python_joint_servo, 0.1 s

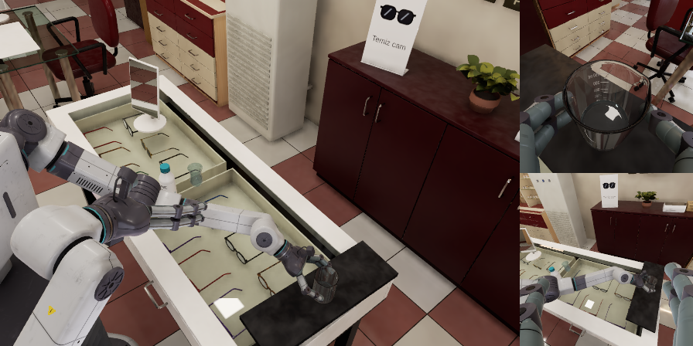R joints 84 37 -43 100 -81 69 -98, 519 -3 596, 30 84 -45, 94 -35 -3, 126, tips 0 -75 146, 12 74 147, -12 74 147. L joints 51 7 -5 36 -145 30 -123, 865 212 73, 79 -19 -58, -23 -97 0, 78, tips 0 48 145, 12 -47 146, -12 -46 146. Torso joints 271. Camera 747 -497 1130, -8 74 -67, 99 13 2
right.servo_j([1.469, 0.653, -0.745, 1.751, -1.414, 1.203, -1.718])
right.gripper.move(0.126)
right.move_thumb(0.000, -0.075, 0.146)
right.move_index(0.012, 0.074, 0.147)
right.move_middle(-0.012, 0.074, 0.147)
left.servo_j([0.888, 0.120, -0.095, 0.635, -2.524, 0.526, -2.139])
left.gripper.move(0.078)
left.move_thumb(0.000, 0.048, 0.145)
left.move_index(0.012, -0.047, 0.146)
left.move_middle(-0.012, -0.046, 0.146)
torso.move(0.271)

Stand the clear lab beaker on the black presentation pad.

left.servo_j([0.886, 0.122, -0.096, 0.641, -2.525, 0.529, -2.136])
left.gripper.move(0.084)
left.move_thumb(0.000, 0.053, 0.145)
left.move_index(0.012, -0.052, 0.146)
left.move_middle(-0.012, -0.051, 0.146)
